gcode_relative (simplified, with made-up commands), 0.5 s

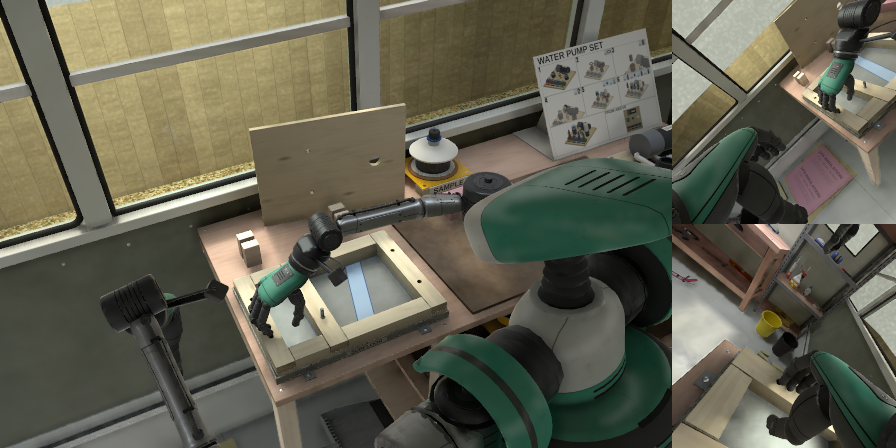R 523 202 54, 3 5 -100, 29 95 5, 41, tips 15 17 124, 20 73 123, 4 72 123, -13 77 122, -27 79 110. L 458 438 226, -3 1 -100, -89 45 3, 80, tips 15 1 125, 21 -94 125, 4 -94 126, -13 -95 121, -28 -95 107. Base. Camera -221 646 950, 62 -50 -60, -66 -75 -6

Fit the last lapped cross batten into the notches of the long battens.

T1 G91 G1 X3.2 Y6.6 Z35.3 A2.7 B-0.9 C-0.2 S46.0
T1 M100 (index) 0.0 -0.2 -0.3
T1 M100 (middle) -0.2 0.5 -0.2
T1 M100 (ring) 1.0 -1.1 0.0
T2 G91 G1 X0.1 Y-0.1 Z0.0 A0.0 B0.0 C0.0 S80.4
M100 (base) 0.6 0.1 0.0
